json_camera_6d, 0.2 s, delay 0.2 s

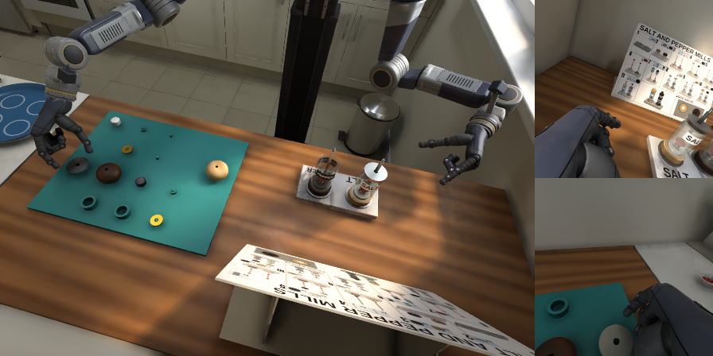R -482 -54 677, 25 81 53, -76 50 -42, 42, tips 15 8 124, 15 86 126, 7 43 74, -10 40 66, -21 39 59. L 418 -40 691, -89 33 30, -11 -82 57, 72, tips 15 12 123, 15 -106 124, 6 -44 74, -10 -40 66, -22 -39 59. Base. Camera 1463, 7 -57 -82
{"right": {"position": [-0.482, -0.054, 0.677], "rotation": [0.606, 0.300, -0.736, -0.756, 0.505, -0.417], "gripper": 0.042, "thumb": [0.015, 0.008, 0.124], "index": [0.015, 0.086, 0.126], "middle": [0.007, 0.043, 0.074], "ring": [-0.010, 0.040, 0.066], "little": [-0.021, 0.039, 0.059]}, "left": {"position": [0.418, -0.040, 0.691], "rotation": [-0.436, -0.473, -0.766, -0.109, -0.817, 0.567], "gripper": 0.072, "thumb": [0.015, 0.012, 0.123], "index": [0.015, -0.106, 0.124], "middle": [0.006, -0.044, 0.074], "ring": [-0.010, -0.040, 0.066], "little": [-0.022, -0.039, 0.059]}, "base": [0.000, 0.000, 0.000]}

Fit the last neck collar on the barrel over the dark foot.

{"right": {"position": [-0.482, -0.046, 0.685], "rotation": [0.606, 0.301, -0.736, -0.757, 0.503, -0.418], "gripper": 0.042, "thumb": [0.015, 0.008, 0.124], "index": [0.015, 0.086, 0.126], "middle": [0.007, 0.043, 0.074], "ring": [-0.010, 0.040, 0.066], "little": [-0.021, 0.039, 0.059]}, "left": {"position": [0.418, -0.040, 0.691], "rotation": [-0.435, -0.473, -0.766, -0.109, -0.817, 0.567], "gripper": 0.072, "thumb": [0.015, 0.012, 0.123], "index": [0.015, -0.106, 0.124], "middle": [0.006, -0.043, 0.075], "ring": [-0.010, -0.040, 0.066], "little": [-0.021, -0.039, 0.060]}, "base": [0.000, 0.000, 0.000]}
